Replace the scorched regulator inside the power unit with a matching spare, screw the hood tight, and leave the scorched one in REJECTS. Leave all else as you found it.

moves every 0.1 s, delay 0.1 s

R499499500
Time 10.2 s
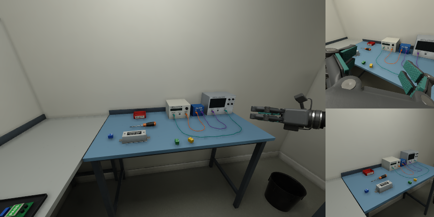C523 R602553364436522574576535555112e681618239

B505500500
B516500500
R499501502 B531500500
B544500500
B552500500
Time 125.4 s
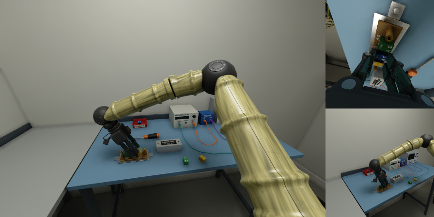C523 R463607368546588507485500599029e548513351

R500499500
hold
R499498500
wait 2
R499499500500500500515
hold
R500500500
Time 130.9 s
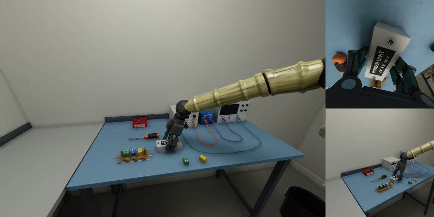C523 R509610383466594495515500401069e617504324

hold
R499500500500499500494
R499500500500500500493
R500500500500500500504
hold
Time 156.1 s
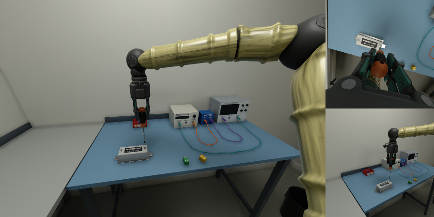C523 R477558370500600500596499528031e589490326

R500497500499447500500e506517515
R499499500500452500500
R499499499500456500500
R500500499500452500500
R500501500500449500500
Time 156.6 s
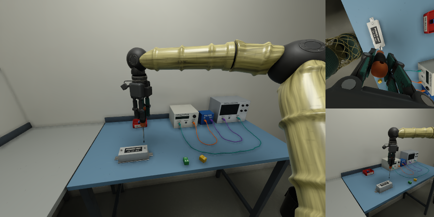C523 R477557370500600500534500594031e593501335

R499501499500446500500
R499500500500446500500
R500500500499447500500
R500500500499447500500
R500500500500447500500
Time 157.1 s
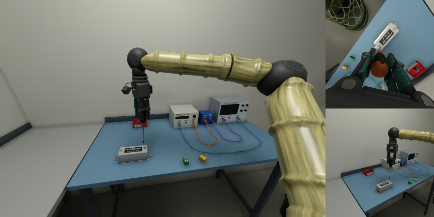C523 R477557370499600499438500578031e594513344

R499500500501446499500
R499500499500460500500
R499500499500483500500
R500500499500496500500
hold
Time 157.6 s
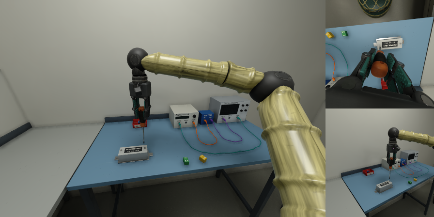C523 R477557370500600500403500523031e594521349

hold
R500501500
R500510500500499500500
R500519501500498500500
R500518502
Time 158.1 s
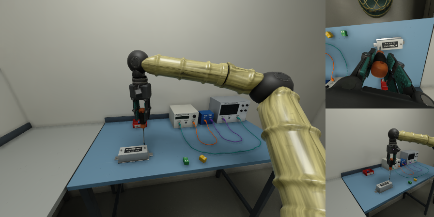C523 R477560370500600500402500521031e595522349

R500510500e501508504
R500506499
R500505499
hold
hold
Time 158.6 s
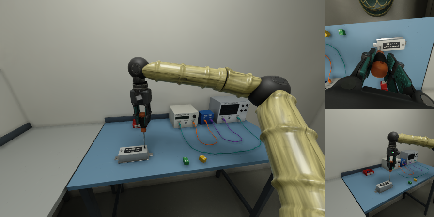C523 R478565370500600500402500521031e595525351

hold
R499503500499522500500
R499503500500545500500
R498503499500554500500
R498503500500554501500
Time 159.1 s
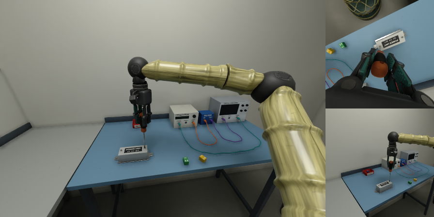C523 R477565370500600500420500560031e595522349

R498503500500554501500
R499503500501554501500
R498503500501555501500
R498503500501554501500e498481487
R499503500501555501500
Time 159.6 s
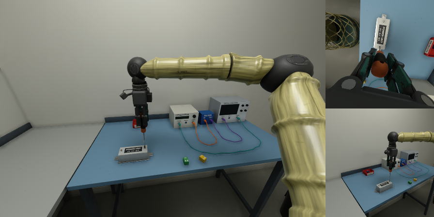C523 R477565370500600499509500600031e594509341

R499503500501556501500
R499503500500557500500
R499503500500556500500
R499503500500556500500
R500503500500557500500
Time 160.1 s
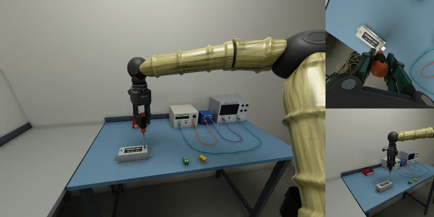C523 R477565370500600500591500541031e591497332

R499503500500556500500
R499502500500557500500
R499502500500557500500
R499502500500557500500
R499502500500557500500
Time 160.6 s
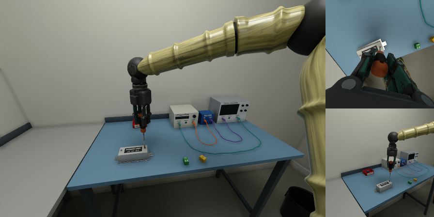C523 R477565370500600500580500440031e583482319

R499502500500557500500
R499502499500556500500
R499502499499556500500
R499498500499542499500e477486479
R500491500499519499500e497498496
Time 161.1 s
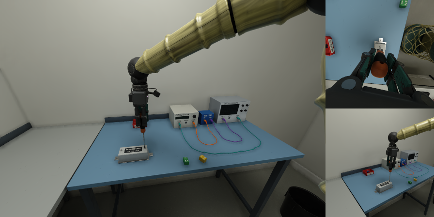C523 R477565370499600500489500401031e569469302

R501488500499490500500e517510514
R501492501500463500500e527518526
R500496502500448500500
R499497502500444500500
R500496501500444500500
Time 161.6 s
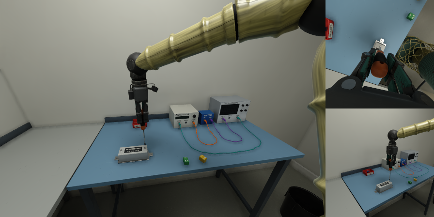C523 R477561370500600500537500407031e577474309

R500496501500444500500
R500497501500443500500
R500497501500444500500
R500496500499444500500
R500496501499445500500
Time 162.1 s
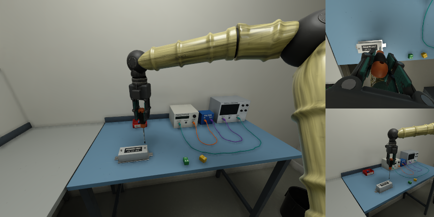C523 R477559371500600500599500489031e588489324

R500497501500447500500
R500498501500452500500e505515513
R499498500500455500500
R499498499500453500500
R500500500500449500500
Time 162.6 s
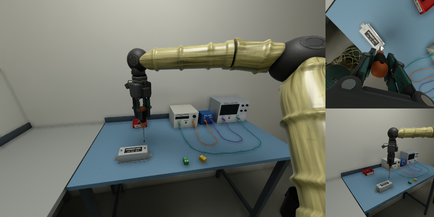C523 R477557371500600500567500575031e592499334

R501500501500447500500
R499500499500446500500
R499500499500446500500
R500500500500446499500
R500500500500446500500
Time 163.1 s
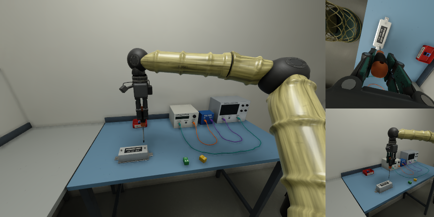C523 R477557371500600500471500596031e594511342

R499500500500447500500e499523515
R499500499500447500500
R499501500500447500500
R500500500500459499500
R500500500500481499500
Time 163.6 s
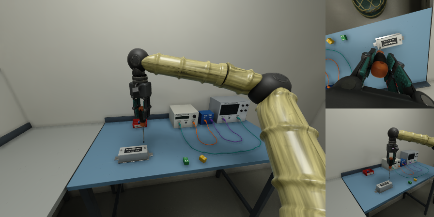C523 R477557371499600500404499528031e594523350

R499500499500495500500
hold
hold
R500510498500499500500
R501520496500497500500
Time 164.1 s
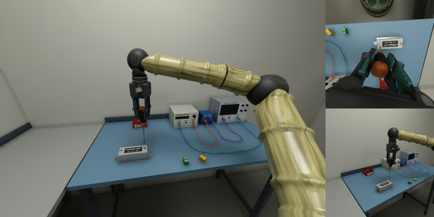C523 R477558371500600500402500519031e594525351

R501518497
R500510499
R499506499
R500505500
R500503500
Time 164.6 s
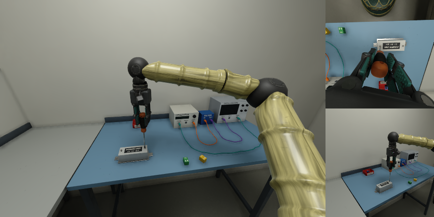C523 R477565370500600500401500516031e595528352

hold
hold
R499503500499523500500
R499503500499545500500e500488493
R498503499500553500500
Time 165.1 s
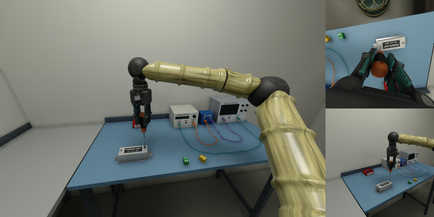C523 R477565370500600500408500538031e595526351

R498503499500554501500
R498503499500555501500
R498503500500555501500
R498503500500555501500e500481488
R499503500501554501500
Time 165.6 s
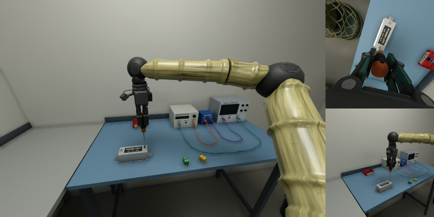C523 R477565370500600499484501599031e594515345

R499503500501554501500
R499503500500554500500
R499503500500554500500
R499502500500556500500
R500502500500556500500e493477483
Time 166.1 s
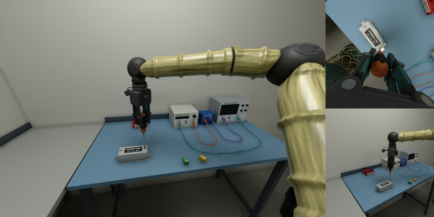C523 R477565370500600500576500565031e593503337

R499502500500558500500
R499502500500557500500
R499502500500556500500
R499502500500557500500
R499502500500557500500
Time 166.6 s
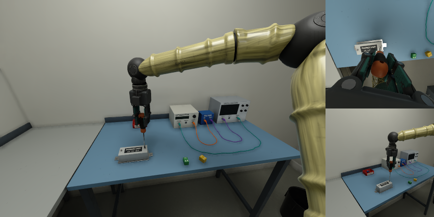C523 R477565370500600500593500464031e588489325

R499502500500556500500
R499502500500556500500
R499502499500556500500
R499502499500557500500
R499498499500544500500
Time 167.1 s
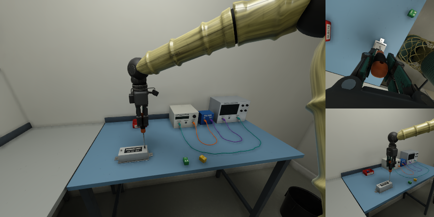C523 R477565370499600500513500401031e577475310

R500492500499520499500e492494490
R500488500499495499500e514511514
R501491501500472500500e526520527
R501497502500459500500e525522528
R500497501500451500500
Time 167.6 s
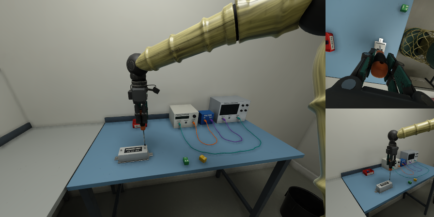C523 R477562370500600500513500401031e577474309

R499496501500446500500
R500496501499445500500
R500497501499444500500
R499497501500443500500
R499497501500444500500
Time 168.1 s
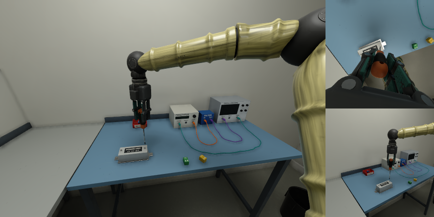C523 R477560370500600500592500460031e587488324

R500497500500450500500
R500497500500454500500e506516513
R500497500500454500500
R499496500500451500500
R500498501500448500500
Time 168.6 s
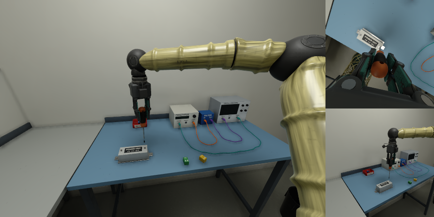C523 R477558371500600500586500551031e592499334

R500499501500447500500
R499500500500446500500
R499500500500446499500
R500500500500447499500
R500500499499447500500
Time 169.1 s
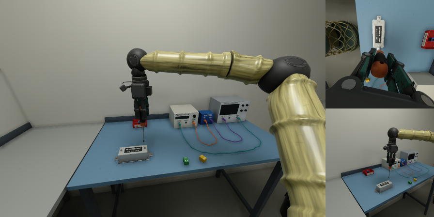C523 R477557371500600500501500600031e594511342

R500500499499446500500
R500500500500446500500e499523514
R499500500500446500500
R499501500500446500500
R499500500500448500500
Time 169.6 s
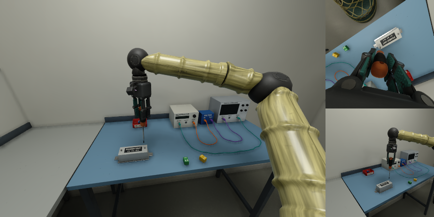C523 R477557371500600500415500553031e594522349

R500500499500465500500
R500500499500487500500
hold
hold
hold
hold
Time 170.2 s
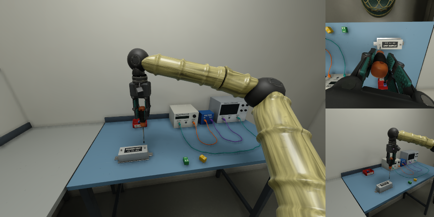C523 R477557371499600500401500515031e593527352

R501510499500498499500
R502519497501496499500
R501518498
R500511499
R500507499
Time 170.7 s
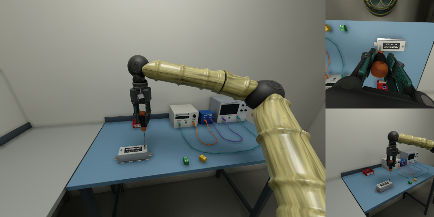C523 R478564370500600500401500511031e594530353

R500505500e501506503
hold
R500503501499500500500
hold
hold
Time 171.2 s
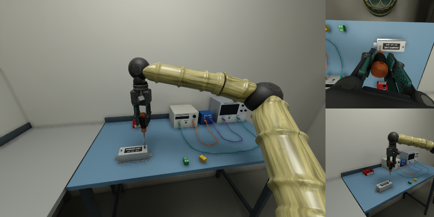C523 R478565370500600500401500511031e595532354

R499503500500523500500
R499503500500545500500
R498503499500553500500
R498503499500554500500
R498503500500554501500e502483490
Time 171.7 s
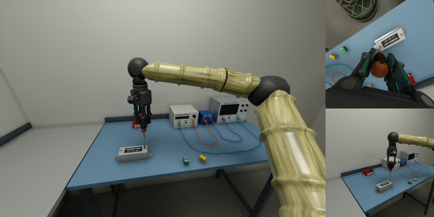C523 R477565370501600500427501568031e595526351

R499503500501554501500
R499503500501554501500
R498503500501555501500
R498503500501554500500
R499503500501554500500e498480487
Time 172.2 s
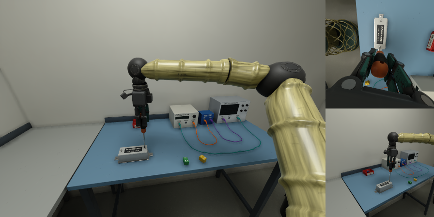C523 R477565370500600499520501598031e595514345

R499503500501555500500
R499503501501554500500
R499503501501554500500
R499503500501556500500
R500502500501556500500
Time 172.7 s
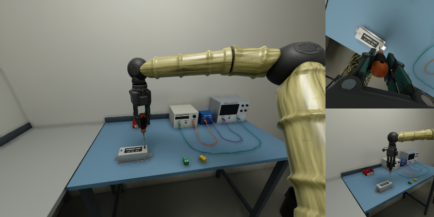C523 R477565370500600499594500534031e592502336

R500502500500557500500
R499502500500557500500e488476479
R499502500500557499500
R499502500500557500500
R499502500500557500500
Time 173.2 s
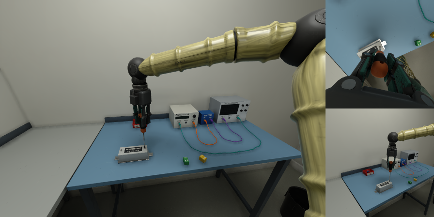C523 R477565370500600499575500434031e587488324

R499502500500556499500
R499502500500557499500
R500499500500546499500
R500493499500524499500
R500488500500496499500
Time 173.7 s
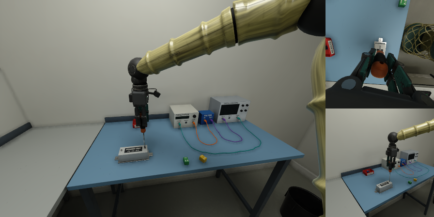C523 R477565370499600500490500400031e577474310

R500490501500467499500
R501495501500450500500
R501497502500445500500
R500496501500443500500
R499496500500444500500e518529529
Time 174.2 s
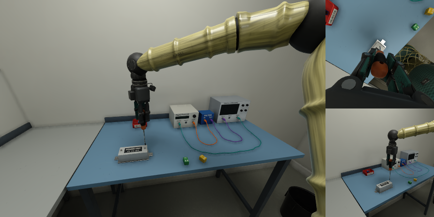C523 R477561370500600500560500420031e583481317

R499497501499444500500
R500497502499444500500
R500496501500444500500
R500496500500445500500
R500497500500446500500
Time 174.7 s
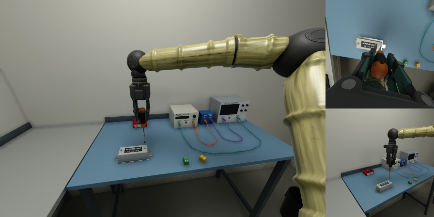C523 R477559371500600500599500515031e591496331

R500497501500447500500
R499497501500446500500
R499499500500446500500e502525519
R500500500500447499500
R500500500500447499500
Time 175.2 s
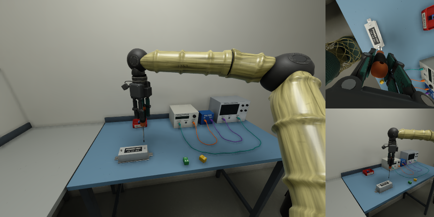C523 R477558371500600500539500592031e594509341

R499500499499446500500
R499500499499446500500
R500501500500447500500e500523514
R500500500500446500500
R500500500500447499500
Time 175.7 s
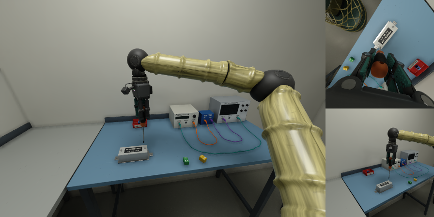C523 R477558371500600500442500581031e594520348

R499500500500446499500
R499500499500447500500
R500500500500463500500e498516508
R500500499500484500500
hold
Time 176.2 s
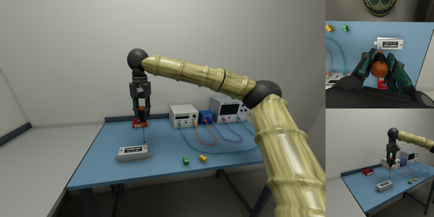C523 R477557371500600500401500510031e593530354

hold
hold
hold
R501510499500499500500e504495497
R501519497500498500500e508492494
R501517497e506496496
